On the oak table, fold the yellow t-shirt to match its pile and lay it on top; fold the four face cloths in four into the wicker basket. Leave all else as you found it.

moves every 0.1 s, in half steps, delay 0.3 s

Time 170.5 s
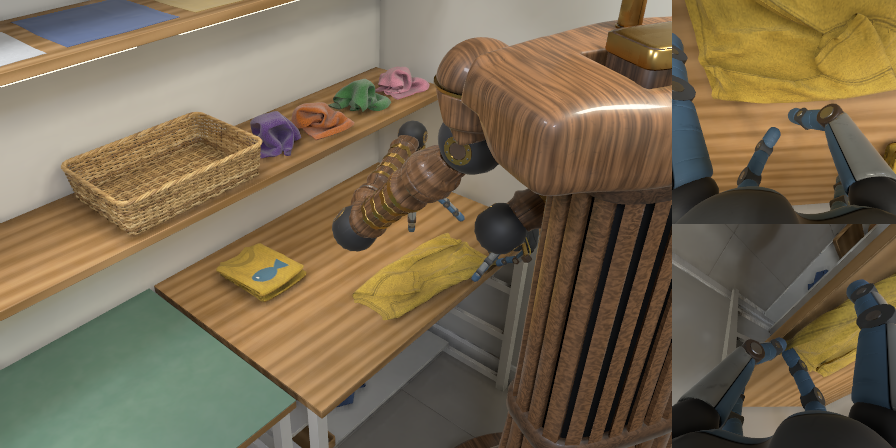C533 R611789640473593526433463564000t500492680i616500677m500510679r385500677e581691536 L546766657501600495490496401024t500522679i646500658m500479679r354500657e505710567

L454494456502518500500
L458494458502516502500e470498456
L462494462500516502500
L466494466500514500500
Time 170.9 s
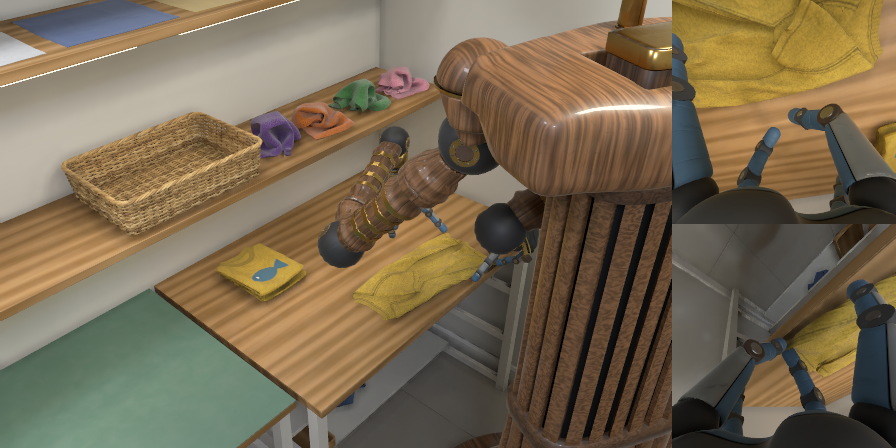C533 R611789640473593526433463564000t500492680i616500677m500510679r385500677e581691536 L532765647501600498474498403024t500522679i646500658m500479679r354500657e496712554

L472496470500512500500
L476496474502510500500
L486496484500506500500
L498498494
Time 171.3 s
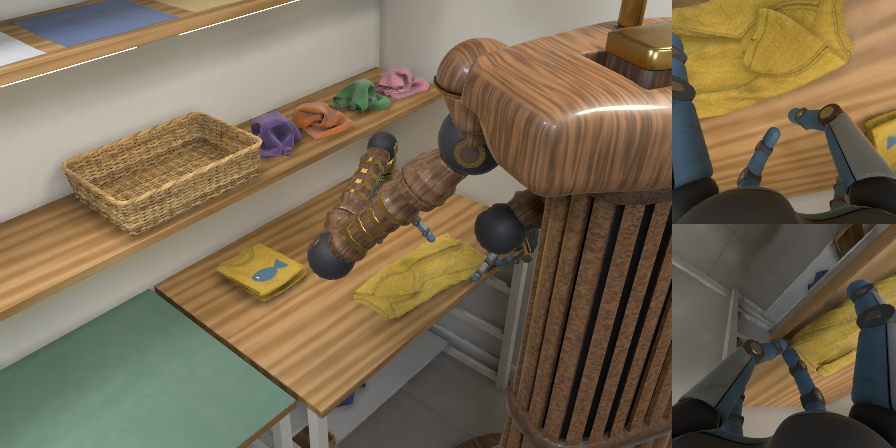C533 R611789640473593526433463564000t500492680i616500677m500510679r385500677e581691536 L524764639500600500463500407024t500522679i646500658m500479679r354500657e491712544

hold
hold
hold
hold
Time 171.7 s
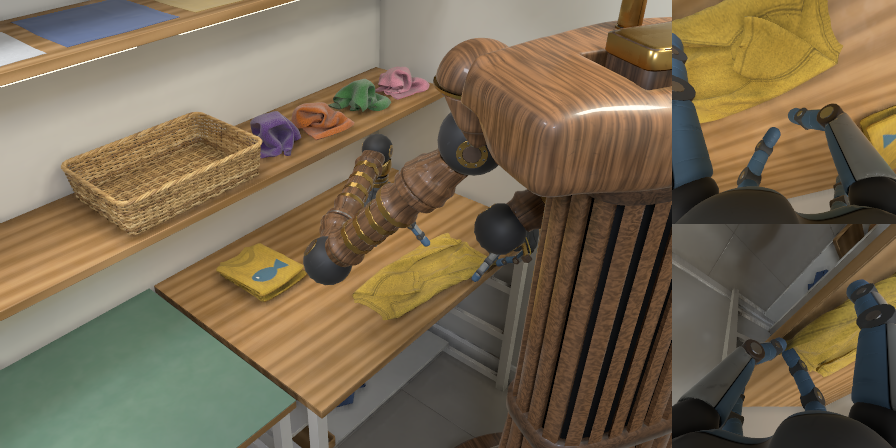C533 R611789640473593526433463564000t500492680i616500677m500510679r385500677e581691536 L521764637500600500459500409024t500522679i646500658m500479679r354500657e489712539

R498494502496500496500
R496490508492500492500
R492488512488500490500
R492486512486500486500
R490484514486500484500
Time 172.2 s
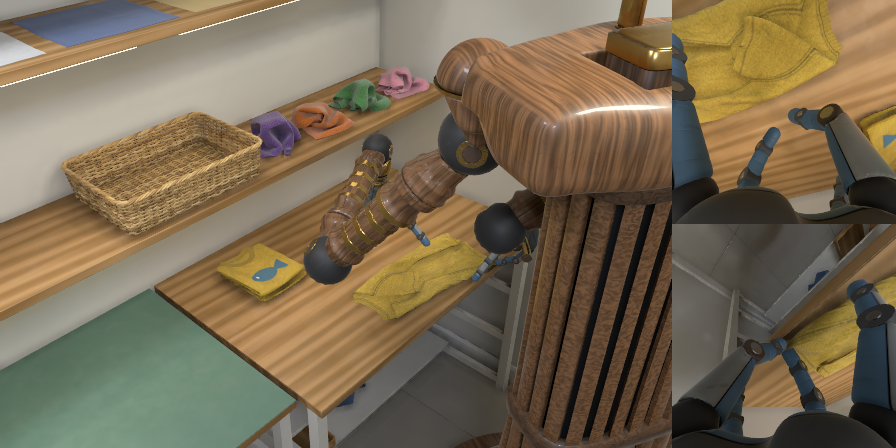C533 R611789640475593525433464565000t500492680i616500677m500510679r385500677e581691536 L521764637500600500459500409024t500522679i646500658m500479679r354500657e489712540

R488484516484500484500
R484484518482500482500e482474546
R482486520482500480500
R480488524482500480500
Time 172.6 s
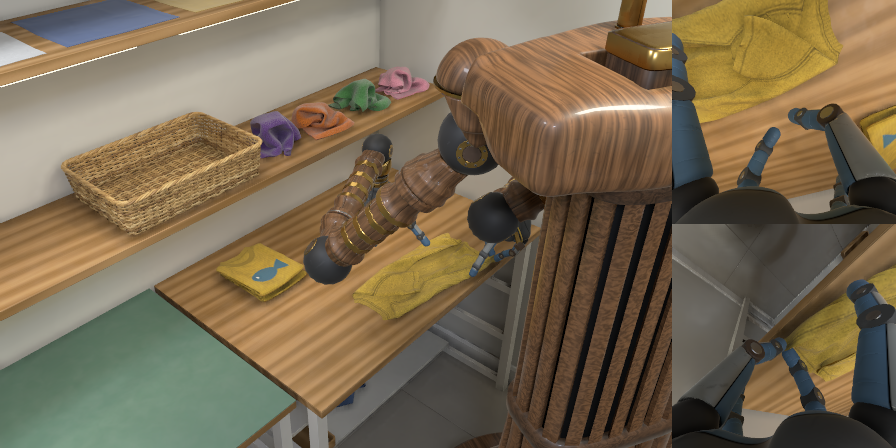C533 R609786643484598515430478568000t500492680i616500677m500510679r385500677e578687542 L521764637500600500459500409024t500522679i646500658m500479679r354500657e489712540

R478490524480500480500
R478494524480500478500
R478498526480500478500
R480502526480500478500
